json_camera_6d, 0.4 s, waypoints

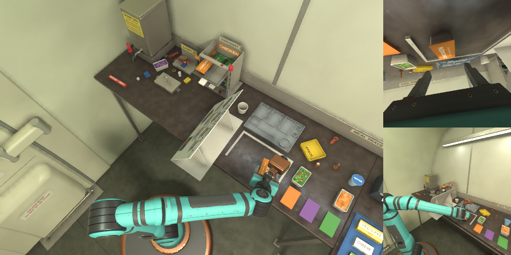R 348 206 1073, 40 -36 84, -89 -38 26, 80. Base. Camera 2041, -6 -47 -88
{"arm": {"position": [0.348, 0.206, 1.073], "rotation": [-0.224, 0.854, 0.470, -0.888, -0.377, 0.263], "gripper": 0.080}, "base": [0.000, 0.000, 0.000]}

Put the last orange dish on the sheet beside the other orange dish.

{"arm": {"position": [0.357, 0.225, 1.141], "rotation": [-0.224, 0.854, 0.470, -0.888, -0.378, 0.263], "gripper": 0.080}, "base": [0.000, 0.000, 0.000]}
